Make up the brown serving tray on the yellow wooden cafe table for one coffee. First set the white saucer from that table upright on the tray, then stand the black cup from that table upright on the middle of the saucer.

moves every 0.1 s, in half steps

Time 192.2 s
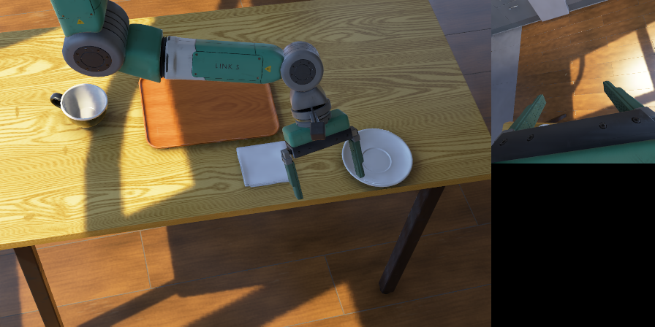C555 R555797443530580448407512465110e451740475

hold
B500495500
B500482500
B501466500
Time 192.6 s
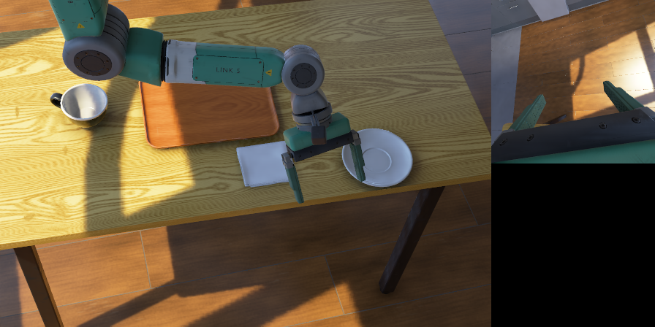C555 R556797439530580448407512465110e452740472

B501452500
B501446500
B501447500
B501455500
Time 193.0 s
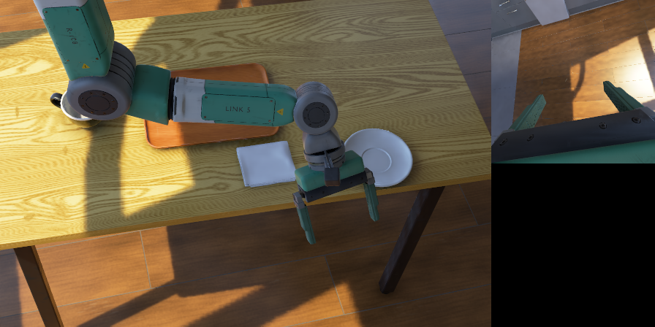C555 R560797418530580448407512465110e456740453

B500470500
B500488500
hold
hold
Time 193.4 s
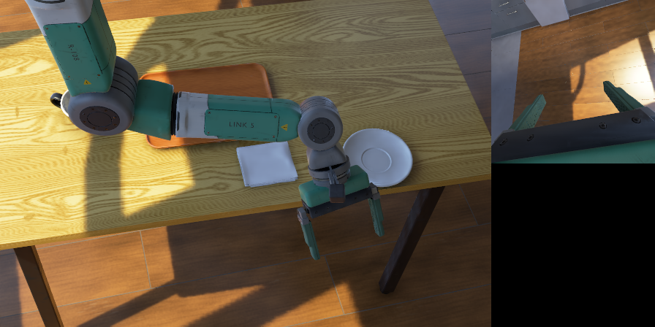C555 R561797413530580448407512465110e458740445

hold
hold
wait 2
R500508500e500508500
R500520500e500522500
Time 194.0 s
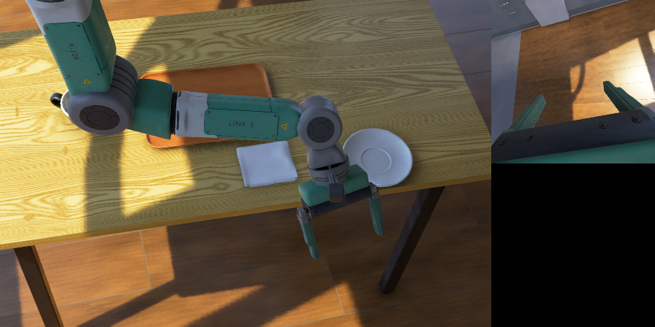C555 R561797413530580448407512465110e457740445

R500536500e500538500
R500548500e500546500
R500560500e502548500
R500556500e502546500
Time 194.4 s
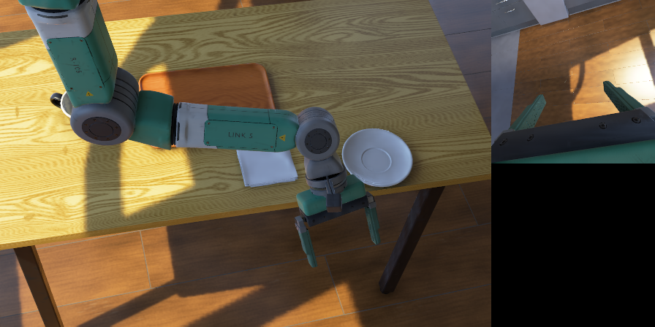C555 R561806413530580448407512465110e458748445

R500550500e500546500
R500544500e500546500
R500546500e500546500
R500546500e500546500
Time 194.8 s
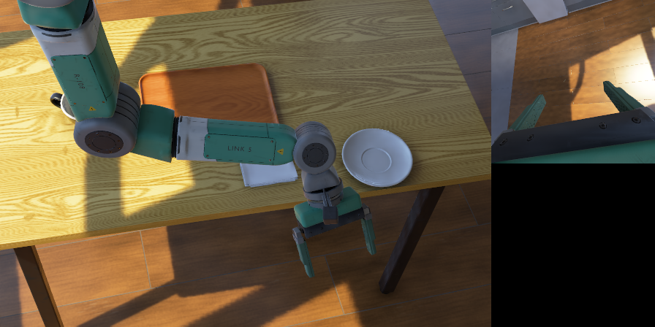C555 R561814413530580448407512465110e458757445

R500548500e500546500
R500544500e500546500
R500546500e500546500
R500544500e500546500
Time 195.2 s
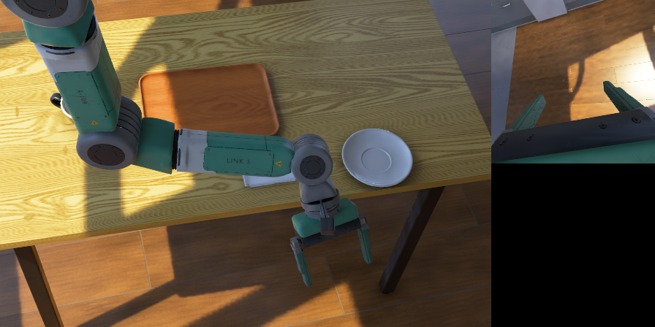C555 R561824413530580448407512465110e458765445

R500546500e500546500
R500538500e498546500
R500524500e498538500
hold
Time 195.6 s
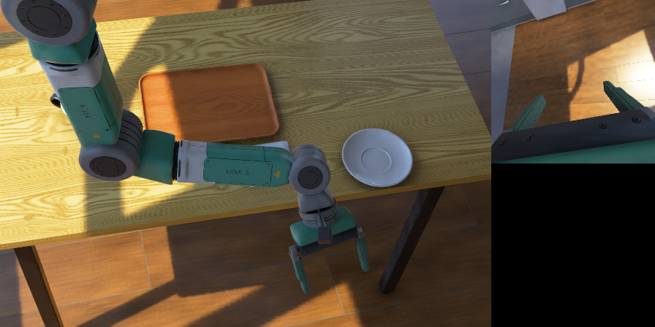C555 R561831413530580448407512465110e457774445

hold
hold
hold
hold
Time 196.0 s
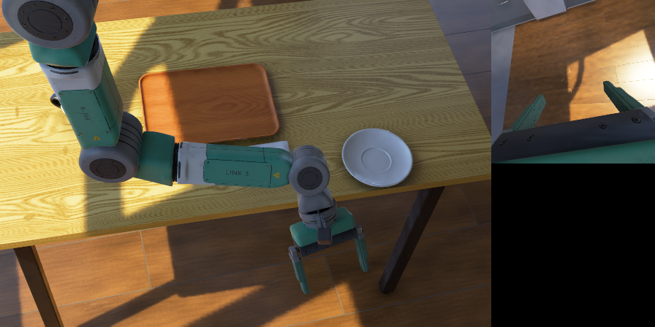C555 R561832413530580448407512465110e457775445

R500502520503500495494
R502504545508498488482
R503506577512496481500
R504508602517496476486
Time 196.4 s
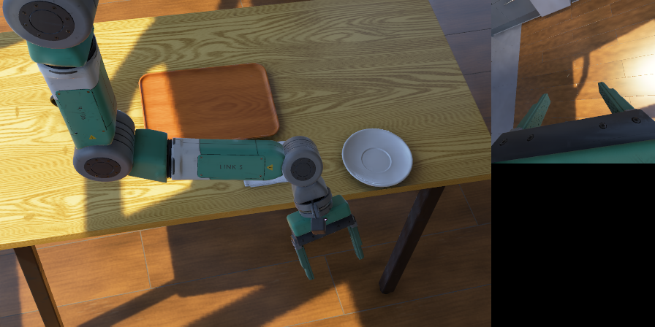C555 R561833423538580453409522464082e454775446

R504510620520496471500
R504510628524494470486
R502510629526494470500
R502508631526494472486
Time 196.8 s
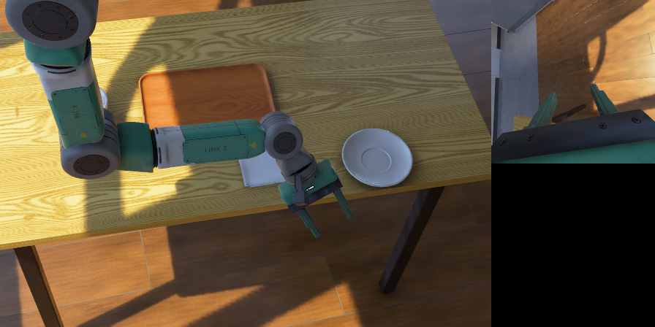C555 R562834447554577467417545467054e448775447

R502508631527494474500
R502510631529494475485
R504510630533494474500
R504512628536494476487
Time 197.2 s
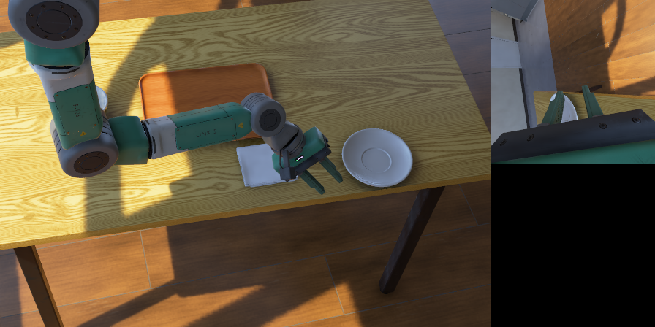C555 R563836472568572483427564475025e445775448

R508514617536494478500
R510518608535494480500
R514526601531494483500
R519536596526494488500
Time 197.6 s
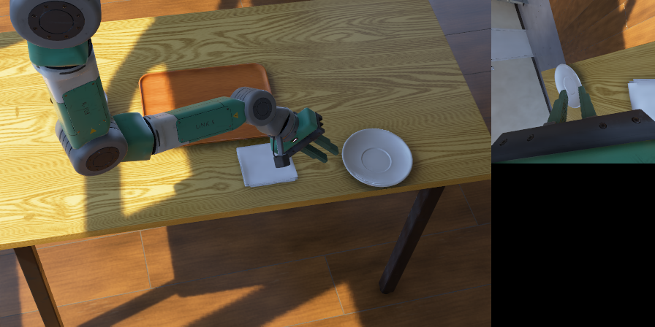C555 R564840493577564500436576488021e448775449

R523538575521494491500
R519532549515496495500
R511520520509498496500
hold
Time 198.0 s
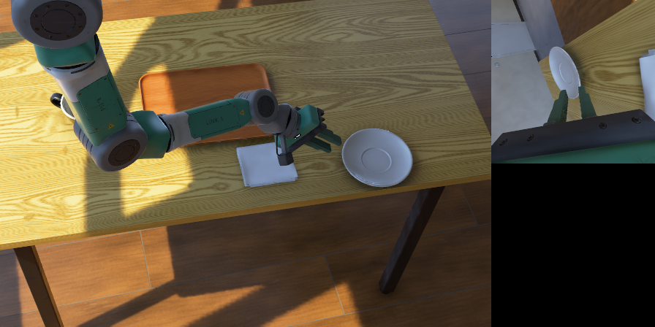C555 R568845501579561508440580494021e456774451

R502502500
hold
hold
R504512489
R506522482
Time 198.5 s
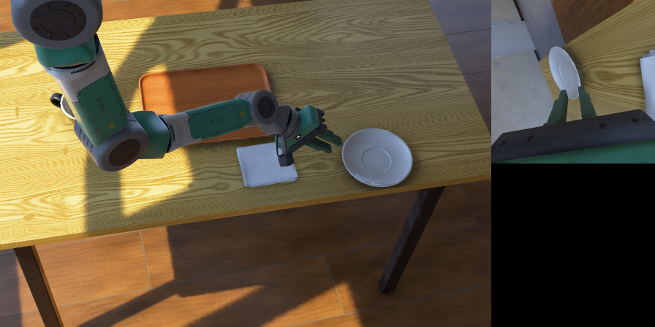C555 R568846501579561508440580494021e457774451

R517538482
R525544492
R533536501
R532522505
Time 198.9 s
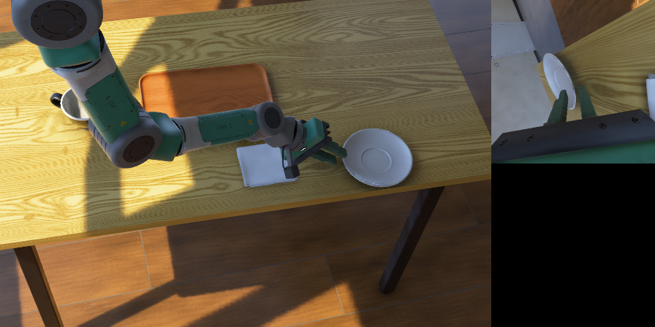C555 R572853499579560508440580494021e464773453

R529512504
R529506502
R520502500
hold
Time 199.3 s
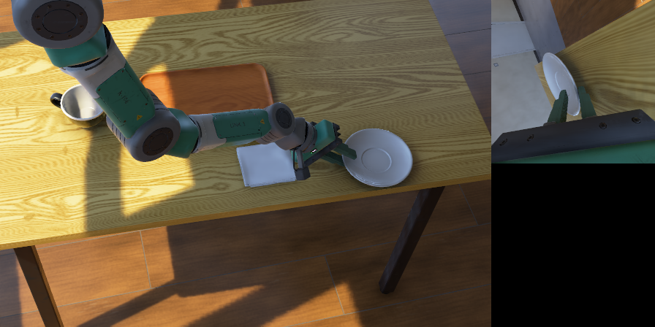C555 R578855499579560508440580494022e471771455

hold
R500500500500500502479
hold
R500500500500500500500
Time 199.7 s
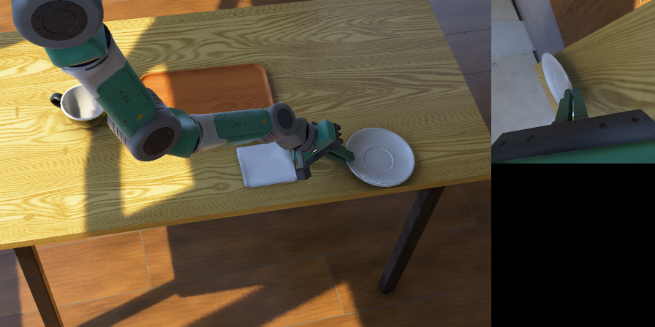C555 R578855499579561508439579494004e471771455

R500500500
R498500500
R496486501500500500500
R492472502500500498500
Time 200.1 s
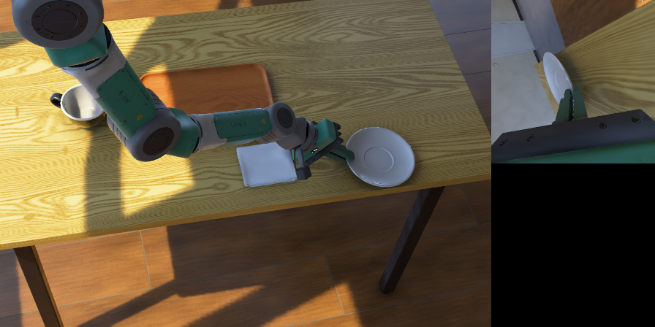C555 R577854500579561508440580494004e470772455

R490450502501500494500
R490436502502500491500
R490440502500500492500
R492454502501500494500
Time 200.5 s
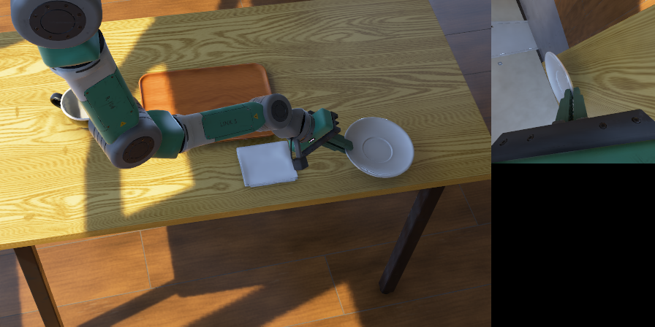C555 R575844500581558508442581494004e462774452

R498474502
R500488500
hold
hold
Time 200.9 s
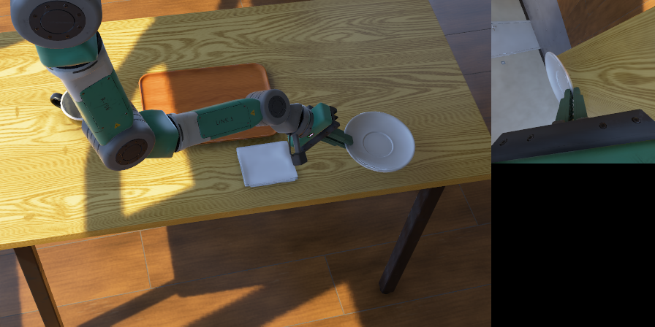C555 R575841500582557508443582494004e460774452

R500498500499500496500
hold
hold
hold
R485498505500496500500
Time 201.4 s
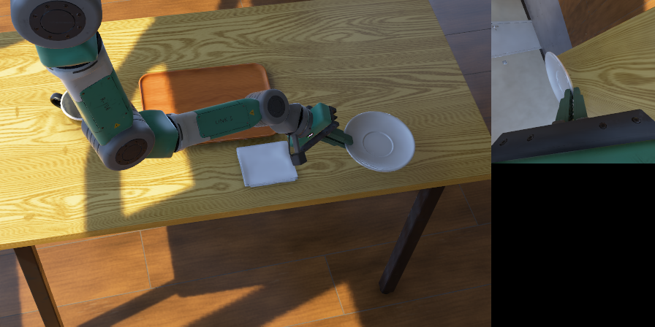C555 R575841500582556508444583494004e460774452

R463498510500490498500
R432500517500482498500
R411500524500478498500
R394498530500474498500
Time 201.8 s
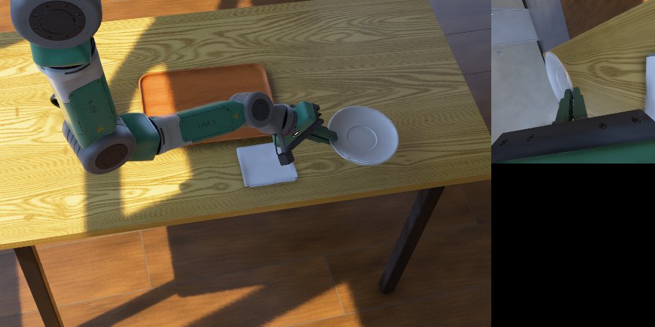C555 R564841503581557516445582488004e449775449

R388496533500472498500
R386498529500472498500
R386498529500472498500
R384498532500472498500
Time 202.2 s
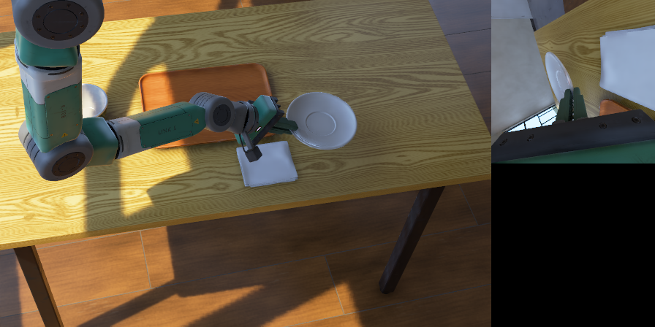C555 R542841509577556531448582477004e432774444

R386496531500472498500
R384498532500470498500
R386498529500470498500
R384500532499468496500
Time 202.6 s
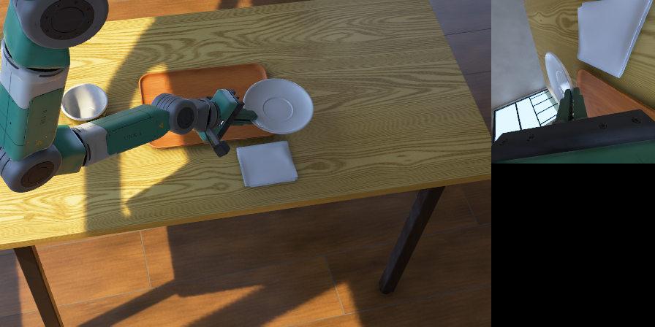C555 R519840515570556545454583467004e421771436

R384502532500468498500
R386510531500470498500
R392516528500472498500
R405532525502476498500
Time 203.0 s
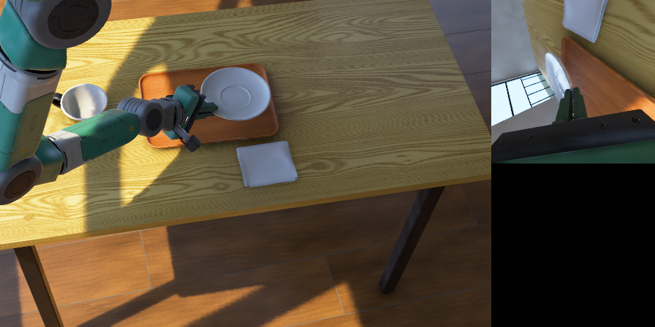C555 R498842521560556557463583458004e415767428

R424546519502478498500
R456552512500486500500
R479546507500494500500
R497534503
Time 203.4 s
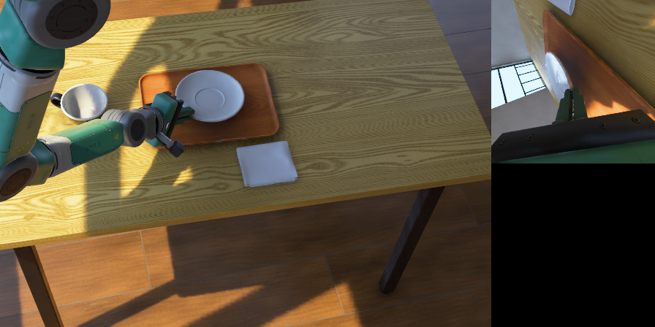C555 R487850524554556563468583454004e413767430

R500526500
R500514500
hold
hold
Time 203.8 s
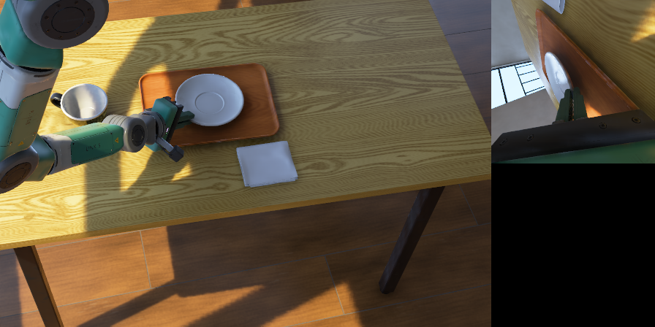C555 R487854524554555563468583455004e413768434

hold
R500502498500500502514
R500500498500500502511
hold
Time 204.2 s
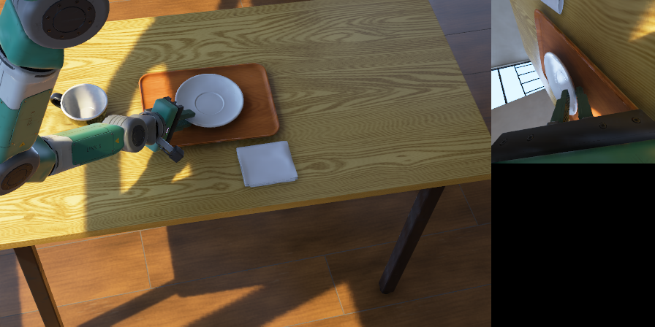C555 R487855524554556563467583455015e413768433

R500500500
hold
hold
hold
R491492488500500498503
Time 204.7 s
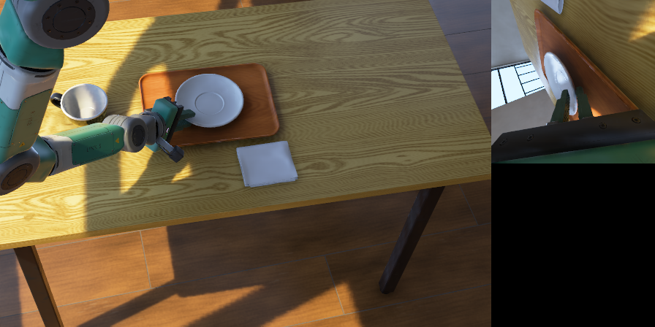C555 R487855524554556563467583455015e414768433

R480484476500500498504
R468474468497496497500
R469468472493490495500
R474458483488482490500
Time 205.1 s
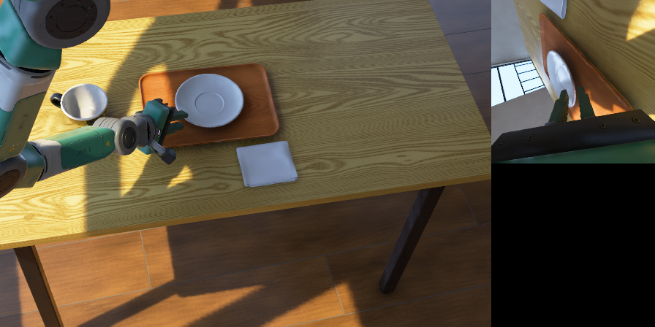C555 R483851519554556563469583453019e410765426

R478452493482474485504e523490427
R477448499480470484500e537492428
R476448501480468482500e548492428
R471452498482468482500e549488436
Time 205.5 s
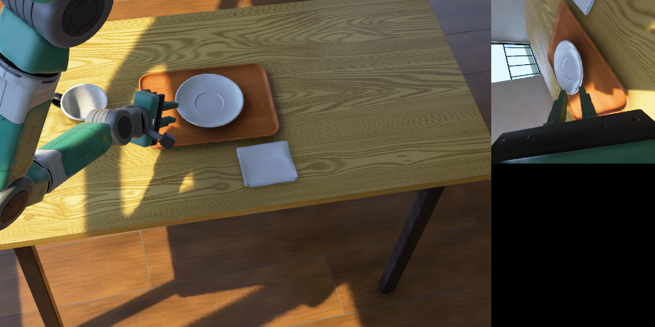C555 R478842518548559565485578440023e416763412

R467458497482468482504e543488443
R462464494482468482500
R460470495482468482500
R457476493484468481500
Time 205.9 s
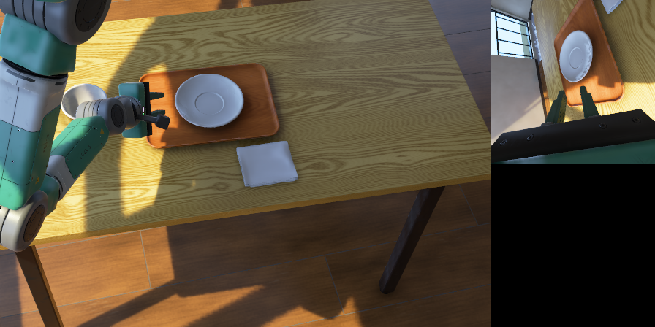C555 R470833517540562567512569429027e424761402

R456482493483468479504
R451486490483468479500
R447486491483468479500
R447488491485468479500
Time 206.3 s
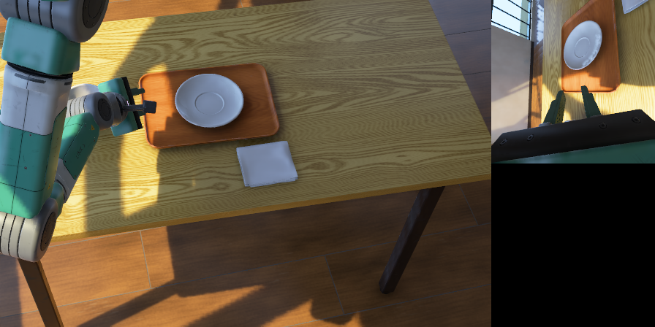C555 R461830515535565568536558427031e429759396

R447494491485468479504
R450498495485468479500
R452500496485468477500
R452504498487468476500
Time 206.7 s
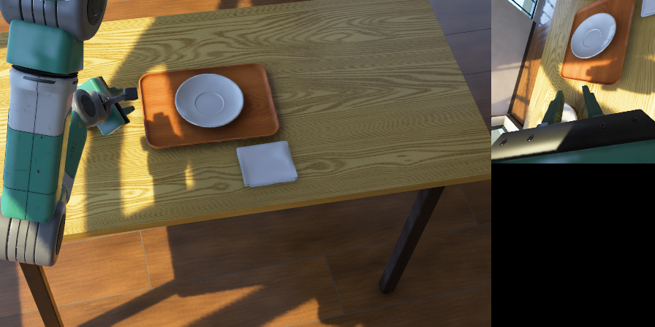C555 R452829514530567568559543432035e434758393

R451510501489468478500
R454520504489468478500
R455526510489470478500
R462530513489472478500
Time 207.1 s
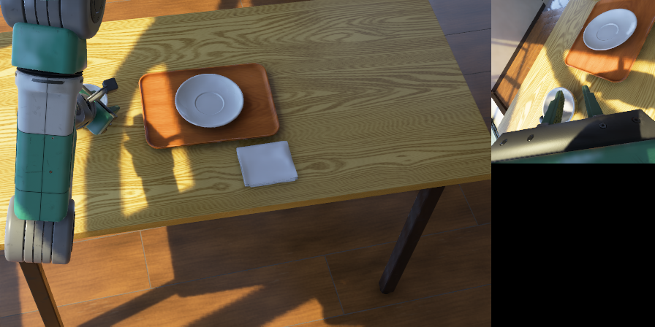C555 R442832514526568569578528443035e438759395

R472528512492478483500
R483518508496486491500
R492508502497494497500
hold
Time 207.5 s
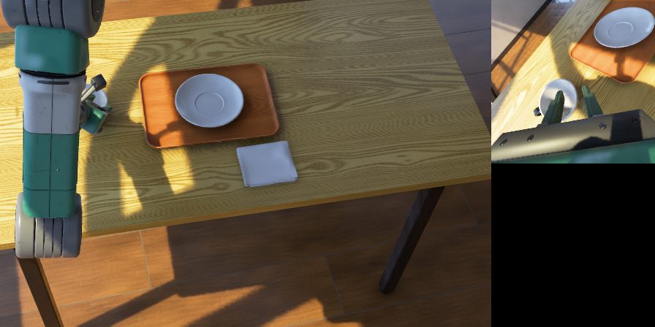C555 R438836516524568569585519451035e440761398

hold
hold
R502516508
R502534516
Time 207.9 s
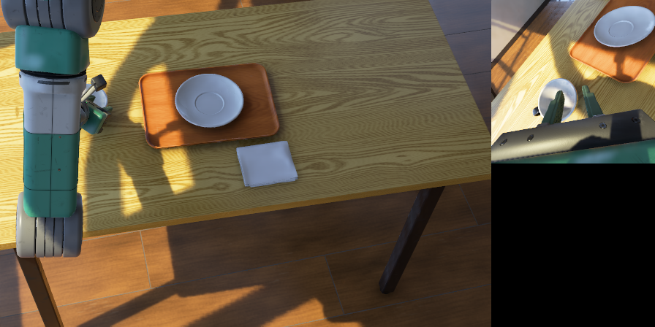C555 R439838517524569568585519451035e440762398

R501548524
R501548524
R500546520
R502540518
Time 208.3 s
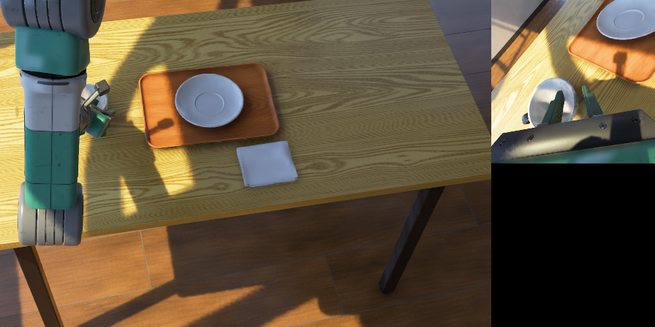C555 R439847521524569569585519451035e439765405

R500524510
hold
hold
hold
R500500500
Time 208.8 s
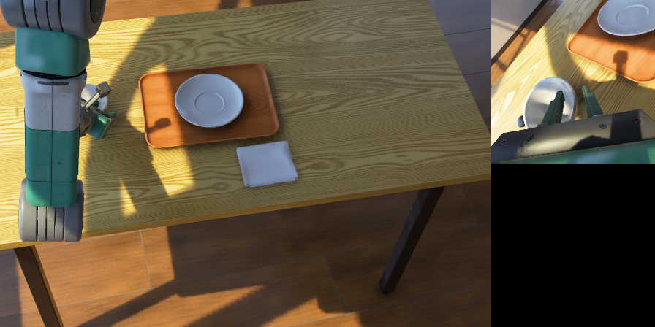C555 R439849522524569568585519451035e439767408

R500500500502500500465
hold
hold
hold
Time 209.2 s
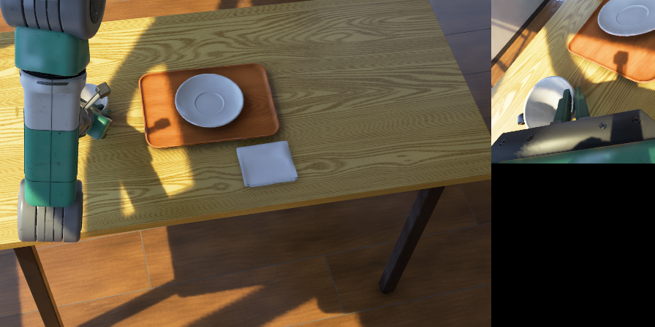C555 R439849522524568569585519451008e438766407

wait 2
R502494502
R504480501
R509460502500500502500
R511442502
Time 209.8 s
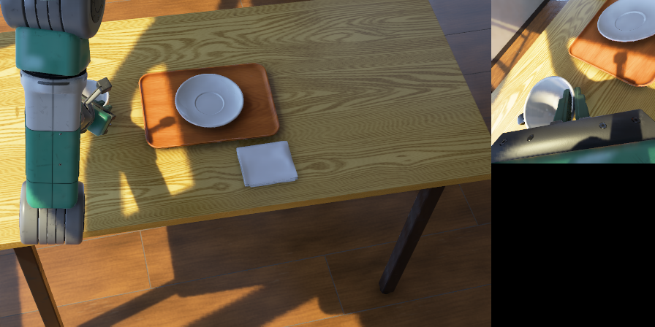C555 R440846522524568569585519451008e439766406

R513438501
R511448502
R509466502
hold
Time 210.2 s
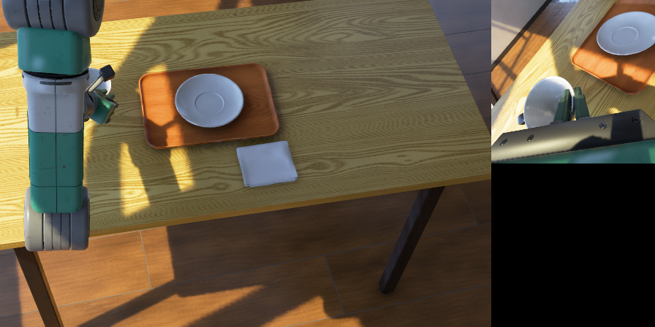C555 R442836522524569569585519451008e442764403

R500494500
hold
hold
R519498504500502502500
R543496507500504502500
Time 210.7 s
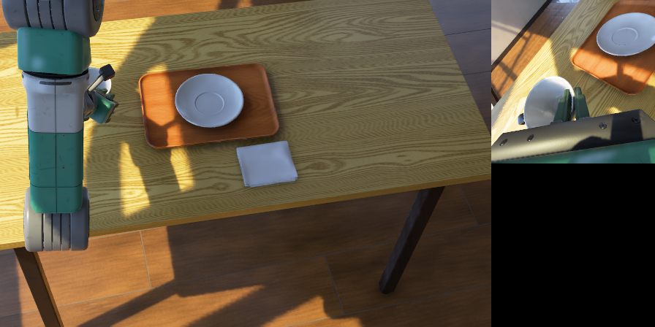C555 R443835522524569569585519451008e442764402

R576494512502508502500
R597494513502512500500
R614492516502514500500
R623492518500514500500
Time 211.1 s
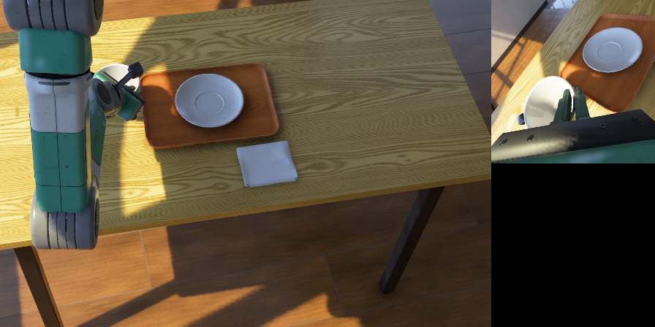C555 R460835525529568567581520445008e446765404

R625492517500514500500
R627494517500514500500
R624496515500516500500
R622502516502516500500
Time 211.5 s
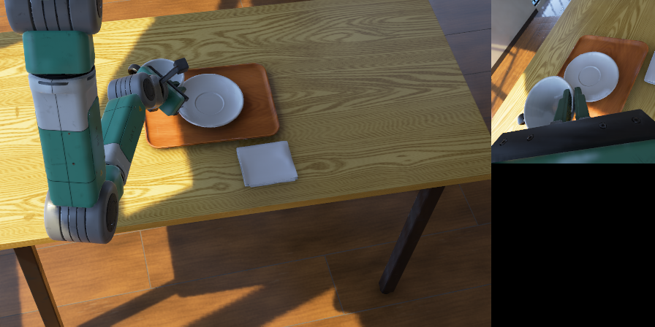C555 R484834528535568564576519438008e451767409

R616514515502516500500
R607524513500512500500
R580530509500508500500
R553528507500506500500
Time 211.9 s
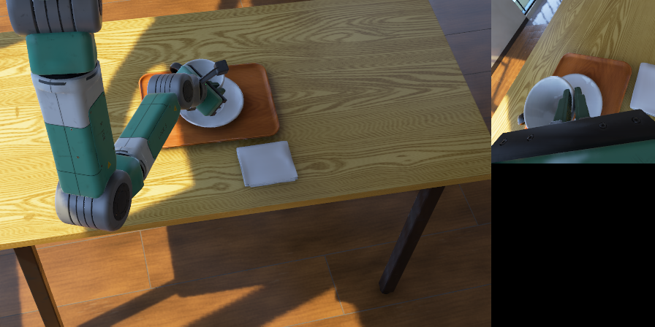C555 R503837531540568561571519432008e454770417

R523520501
hold
hold
hold
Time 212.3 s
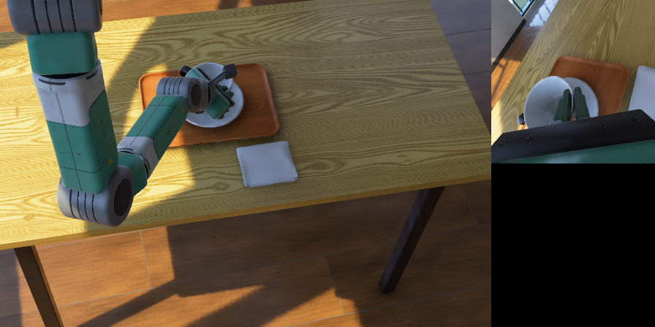C555 R508840531541568560570519431008e454771419

hold
hold
R498510500502500502500
R498522500
R500526500
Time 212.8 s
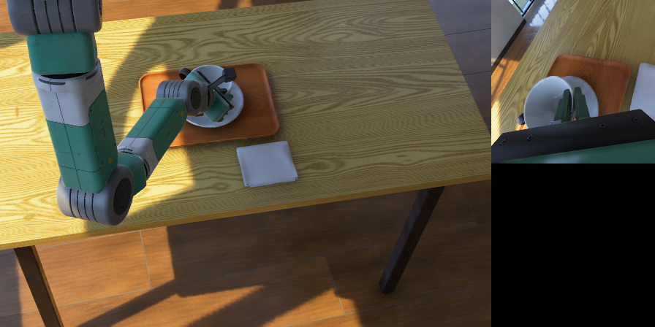C555 R507842531541568561570520431008e454771420

R500522500
R500520500
R500518500
hold
